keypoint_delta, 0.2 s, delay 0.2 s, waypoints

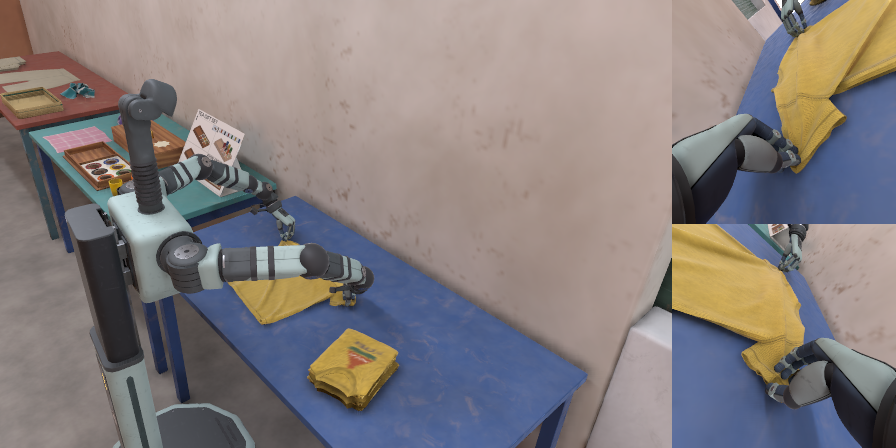R 53 1135 1425, -12 99 4, -9 -5 99, 17, tips 13 25 104, 18 55 105, 3 55 105, -11 55 102. L -179 1135 1807, 0 99 -13, -92 5 38, 0, tips 14 -33 106, 18 -43 106, 3 -39 104, -11 -38 102. Base. Camera 1151, 1 51 86, 100 -2 0

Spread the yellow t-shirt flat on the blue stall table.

R500497500501500494501499506t500496500i500501500m500502501r500502500 L499499500501500499501500500t506457471i496526485m502510493r500499500 B500500500
